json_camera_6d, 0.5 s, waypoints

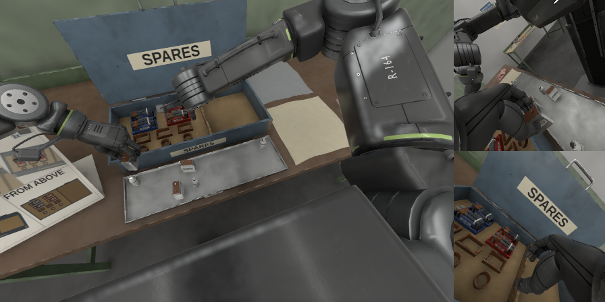R -110 -129 546, -3 44 90, -25 -87 42, 39, tips 13 14 105, 20 65 105, 5 66 106, -8 34 55, -18 33 50. L -259 15 447, 6 52 85, -100 7 3, 20, tips 13 -22 104, 20 -55 105, 5 -55 105, -9 -36 47, -18 -36 42. Base. Head -20 58. Camera 540, 0 -53 -85
{"right": {"position": [-0.110, -0.129, 0.546], "rotation": [-0.967, 0.213, -0.141, -0.253, -0.870, 0.422], "gripper": 0.039, "thumb": [0.013, 0.014, 0.105], "index": [0.020, 0.065, 0.105], "middle": [0.005, 0.066, 0.106], "ring": [-0.008, 0.034, 0.055], "little": [-0.018, 0.033, 0.050]}, "left": {"position": [-0.259, 0.015, 0.447], "rotation": [0.049, 0.848, -0.528, -0.997, 0.073, 0.026], "gripper": 0.020, "thumb": [0.013, -0.022, 0.104], "index": [0.020, -0.055, 0.105], "middle": [0.005, -0.055, 0.105], "ring": [-0.009, -0.036, 0.047], "little": [-0.018, -0.036, 0.042]}, "base": [0.000, 0.000, 0.000], "head": [-0.346, 1.013]}

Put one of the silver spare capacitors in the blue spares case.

{"right": {"position": [-0.098, -0.117, 0.537], "rotation": [-0.971, 0.199, -0.133, -0.238, -0.871, 0.431], "gripper": 0.040, "thumb": [0.013, 0.013, 0.105], "index": [0.020, 0.066, 0.105], "middle": [0.005, 0.066, 0.106], "ring": [-0.008, 0.034, 0.055], "little": [-0.018, 0.033, 0.050]}, "left": {"position": [-0.272, -0.007, 0.452], "rotation": [0.433, 0.766, -0.475, -0.899, 0.404, -0.168], "gripper": 0.005, "thumb": [0.014, -0.041, 0.098], "index": [0.019, -0.044, 0.102], "middle": [0.005, -0.046, 0.101], "ring": [-0.009, -0.036, 0.047], "little": [-0.018, -0.035, 0.043]}, "base": [0.000, 0.000, 0.000], "head": [-0.346, 1.013]}
